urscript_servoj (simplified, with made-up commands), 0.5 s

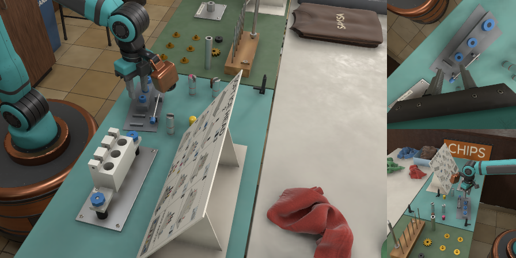R joints 1 -5 112 0 72 20, 594 -15 892, 0 -1 -100, 36 93 -1, 39. Camera 1051 -753 1572, -25 67 -70, 93 36 0
servoj([0.0255, -0.0881, 1.9589, -0.0083, 1.2653, 0.3414])
rq_move(164)

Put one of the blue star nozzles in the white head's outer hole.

servoj([-0.0227, -0.0929, 1.9908, -0.0007, 1.2376, 0.3881])
